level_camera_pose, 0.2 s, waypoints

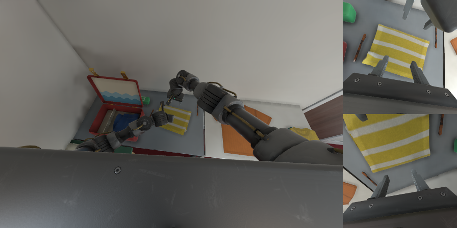R 32 715 499, 2 99 16, -93 -3 35, 60. L -24 717 376, 18 84 50, 97 -7 -24, 60. Base. Head 3 61. Camera 862, 0 88 48, 100 0 0
R508679375502599516407497535060 L494679344518584550597493476060 B500500500 E500500

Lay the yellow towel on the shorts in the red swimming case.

R507678377503599514405499531060 L496679344517584551596499471060
